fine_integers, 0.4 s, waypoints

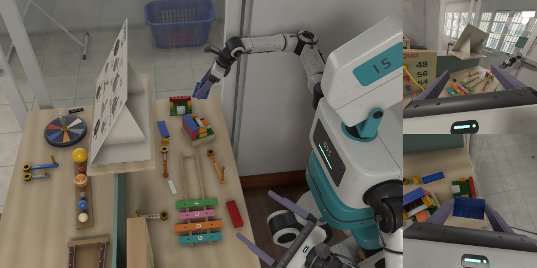R 433 -561 100, 46 -19 -87, -38 -92 0, 95. L 413 179 269, 58 -81 -7, -74 -56 38, 128. Base. Camera 650 701 1165, -12 -68 -72, -99 17 0
43347,-56067,10022,28873,-5748,7753,9458,41252,17881,26854,17606,-5042,13417,12800,0,0,0

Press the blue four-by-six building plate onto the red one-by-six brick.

46577,-56382,11064,25459,-12428,6779,8475,41260,17875,26842,17605,-5043,13411,12800,-13,2,0
